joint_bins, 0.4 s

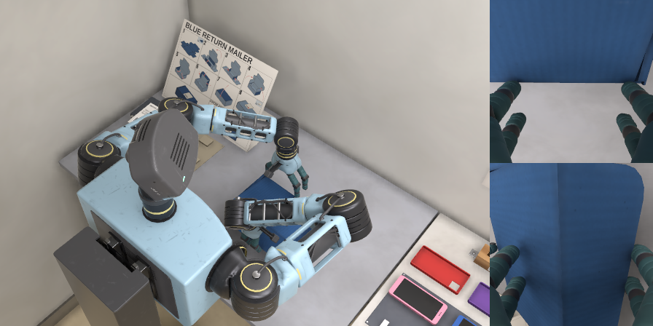R joints 89 11 -123 119 42 -78 -55, 382 -15 82, 53 -2 -85, -85 1 -53, 106, tips 18 -58 131, 19 64 130, -19 64 130, -19 -58 131. L joints 75 13 -90 66 75 -78 -38, 549 45 92, 7 -1 -100, 3 100 -1, 98, tips 19 57 131, 19 -57 132, -19 -57 131, -19 57 131. Torso joints 802. Base. Camera -309 -546 1410, 48 43 -77, 66 -75 0

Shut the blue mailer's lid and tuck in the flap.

138 142 147 104 185 149 73 197 128 128 128 128 124 129 128 125 128 128 128 128 128 128 128 129 128 128 129 225 128 128 127 128 128 128 128 128 128 128 128 128 128 128 128 128
